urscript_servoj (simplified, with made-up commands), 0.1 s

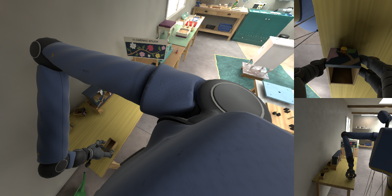R joints 93 -16 -131 117 -71 -6 -155, 415 56 61, 10 -37 -92, 97 26 0, 65, tips 0 -44 176, 15 43 178, -15 43 178. Torso joints 905. Base. Camera 110 -53 863, 43 -42 -80, -70 -71 0
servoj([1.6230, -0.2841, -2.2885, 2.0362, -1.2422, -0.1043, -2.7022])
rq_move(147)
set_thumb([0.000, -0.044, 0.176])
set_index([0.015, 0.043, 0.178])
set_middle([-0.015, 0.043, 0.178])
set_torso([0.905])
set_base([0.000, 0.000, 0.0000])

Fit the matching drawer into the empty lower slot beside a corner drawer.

servoj([1.6640, -0.2748, -2.2489, 2.0735, -1.2589, -0.0717, -2.6866])
rq_move(172)
set_thumb([0.000, -0.028, 0.174])
set_index([0.015, 0.030, 0.176])
set_middle([-0.015, 0.031, 0.176])
set_base([0.000, 0.000, -0.0004])
